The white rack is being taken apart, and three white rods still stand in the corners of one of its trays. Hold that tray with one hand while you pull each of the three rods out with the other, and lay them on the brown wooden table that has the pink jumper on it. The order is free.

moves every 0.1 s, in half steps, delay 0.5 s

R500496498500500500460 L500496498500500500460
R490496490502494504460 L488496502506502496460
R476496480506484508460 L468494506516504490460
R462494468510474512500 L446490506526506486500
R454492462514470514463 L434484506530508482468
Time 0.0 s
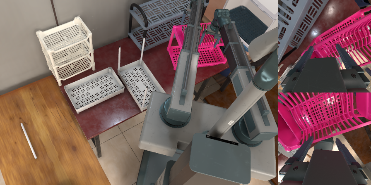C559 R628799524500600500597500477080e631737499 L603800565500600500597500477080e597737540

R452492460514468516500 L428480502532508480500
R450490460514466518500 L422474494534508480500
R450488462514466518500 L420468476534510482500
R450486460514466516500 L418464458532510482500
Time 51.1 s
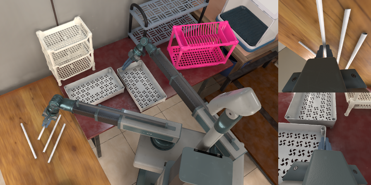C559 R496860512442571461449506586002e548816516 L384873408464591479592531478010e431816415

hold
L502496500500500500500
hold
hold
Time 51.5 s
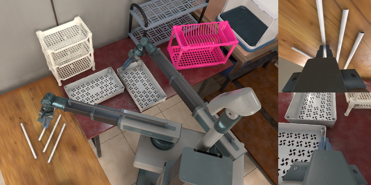C559 R496860512442571460449506586002e548816517 L384875408478595476596517478010e423816417

hold
hold
hold
hold
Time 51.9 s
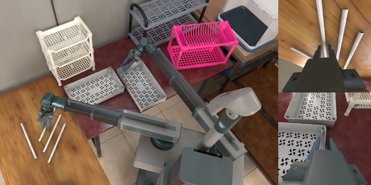C559 R496861512442571461449505586030e548816516 L384875408478595476596516478022e423816417

hold
R506480502496500510500 L500490498502500512500
R512462506490500520500 L498484500506500524500
R520446512486502526500 L500476500508500534500
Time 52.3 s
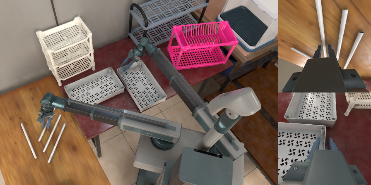C559 R496861512442571461449505586030e548816516 L384875408478595476596516478022e423816417

R520438512484502530500 L500468500510500538500
R520434514484502530500 L500462500510500540500
R518438512484500528500 L498456500510500540500
R516448510486500522500 L498450500510500540500
R512460506490500516500 L498446498510500540512
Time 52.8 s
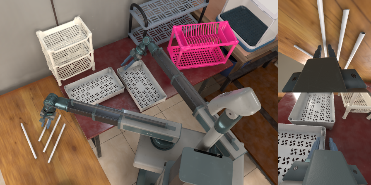C559 R498856513436564458449505586030e551816518 L384874408468592478594527478022e427816416

R508476502 L498442498510500540500
R502488500498500504500 L498442498508500536500
R500494498 L500450498506500530500
L500460500506500522500
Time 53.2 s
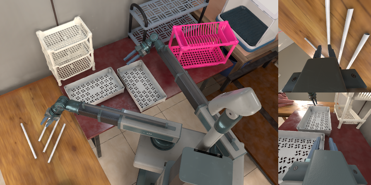C559 R502843517424543452449505586030e562816525 L383865408440579485580557482022e445816412

L500476500504500512500
hold
L502494498
hold
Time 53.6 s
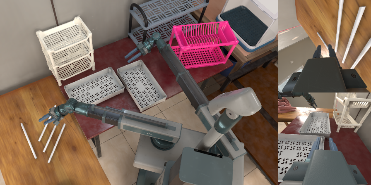C559 R503840517422539451449505586030e564816526 L383856408424564488565575485031e454816409

hold
L502496498500500500500
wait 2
L500496500
hold
